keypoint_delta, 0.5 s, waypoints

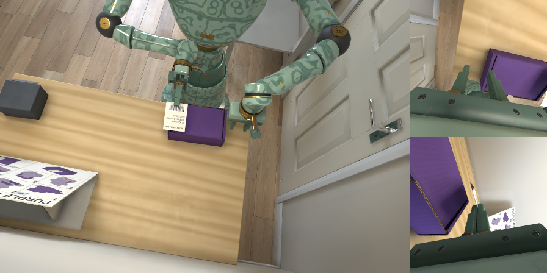R 4 824 463, -11 18 -98, -2 -98 -18, 0. L 219 808 377, -1 100 -1, -99 -1 10, 36. Base. Camera 948, 12 92 38, 99 -13 0

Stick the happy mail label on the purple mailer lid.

R566503508500496499500504501 L500500500500500500500500500 B500500500
